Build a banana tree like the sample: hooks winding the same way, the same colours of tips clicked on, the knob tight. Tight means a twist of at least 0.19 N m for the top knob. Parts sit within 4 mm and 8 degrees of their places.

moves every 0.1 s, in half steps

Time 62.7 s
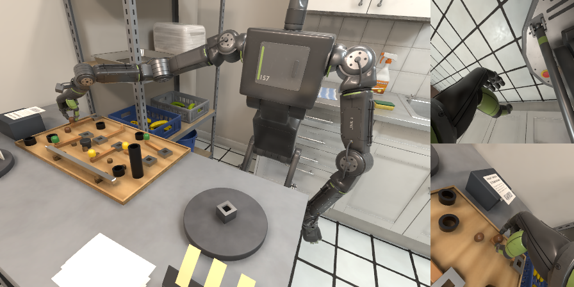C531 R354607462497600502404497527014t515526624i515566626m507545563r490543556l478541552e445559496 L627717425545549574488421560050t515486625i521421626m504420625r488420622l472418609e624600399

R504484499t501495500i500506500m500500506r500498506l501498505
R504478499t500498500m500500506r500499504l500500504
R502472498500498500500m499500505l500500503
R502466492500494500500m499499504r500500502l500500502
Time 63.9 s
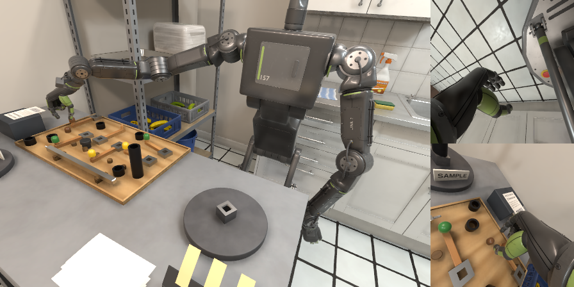C531 R355600451499600502400499502020t515522624i515572626m506543574r490540566l479539559e444557492 L627717425545549574488421560050t515486625i521421626m504420625r488420622l472418609e624600399

hold
R504510501
R504524501498500502500
R504538501
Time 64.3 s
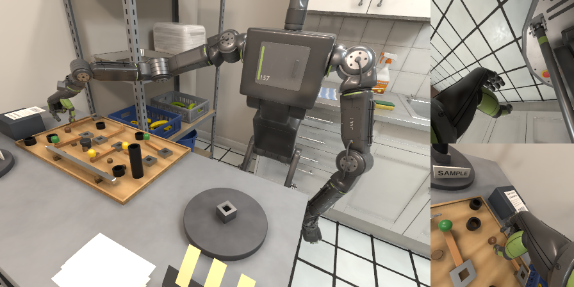C531 R355604450499600501400499502020t515522624i515572626m506543574r490540566l479539559e445558492 L627717425545549574488421560050t515486625i521421626m504420625r488420622l472418609e624600399

R504544501497498504500
R502536500
R502522502t500504501i500495500
R504510501
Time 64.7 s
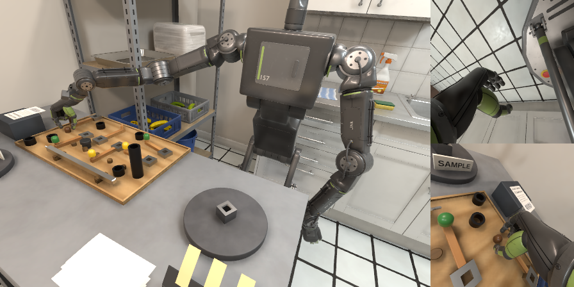C531 R355611450498600500400498501019t515523624i516571626m506543574r490540566l479539559e446561492 L627717425545549574488421560050t515486625i521421626m504420625r488420622l472418609e624600399

R504504501t500504500i500494500
R502496500t500506500i500494500
Rt500506500i500494500
Rt500505500i500494500
